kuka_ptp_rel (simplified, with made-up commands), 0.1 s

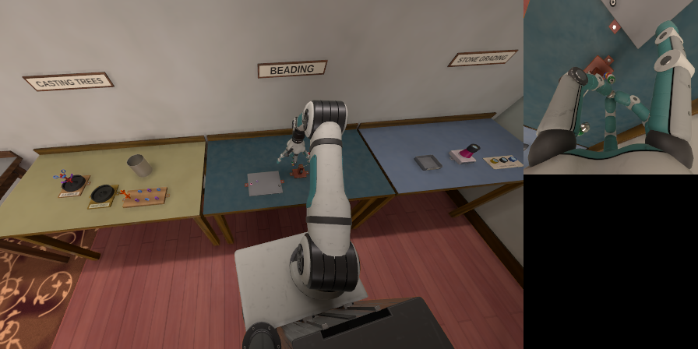R joints 18 60 77 0 44 -1, 664 -191 956, 0 0 -100, 96 -28 0, 9, tips 0 -11 132, 92 -30 145, 8 11 132, -8 10 132, -89 -29 145. Torso joints 863. Camera 14 168 1799, 56 -14 -81, -24 -97 0

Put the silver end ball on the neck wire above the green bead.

PTP_REL {A1 -0.06, A2 0.13, A3 -0.06, A4 0.00, A5 -0.08, A6 0.08}
GRIP(0.0)
